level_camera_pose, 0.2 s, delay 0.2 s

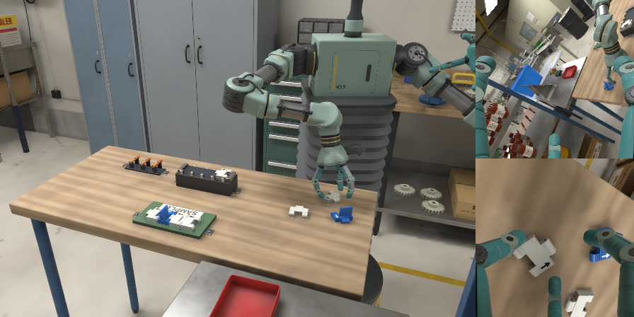R 307 631 1076, 16 96 -25, -46 -15 -88, 78, tips 0 -47 147, 41 23 147, -40 24 147. L 632 251 1143, -87 12 -47, -40 37 84, 142, tips 0 82 147, 71 -41 147, -71 -41 147. Base. Camera 1571, 0 43 90, 100 1 0
R577658519516596475454485412078t500500500i500500500m500500500 L658563536413512453460537584142t500500500i500500500m500500500 B500500500

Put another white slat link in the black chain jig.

R577661519516596475454485412069t500504500i497498500m503498500
